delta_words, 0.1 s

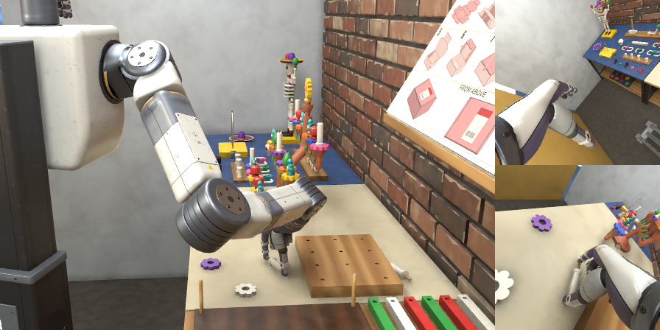R 61 584 1191, -1 100 1, -43 -1 90, 54, tips 15 0 125, 15 92 126, 7 45 63, -10 43 56, -22 41 51. L -566 14 1681, 0 100 0, -27 0 -96, 96, tips 15 12 123, 21 -106 124, 4 -106 125, -13 -107 122, -28 -104 102. Base. Camera 601, 0 28 96, 100 1 0

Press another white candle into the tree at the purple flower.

R down 1 tipaway 0 close 14t499500500i501500500m500500501r500499500l501499501 L right 0 B500500500
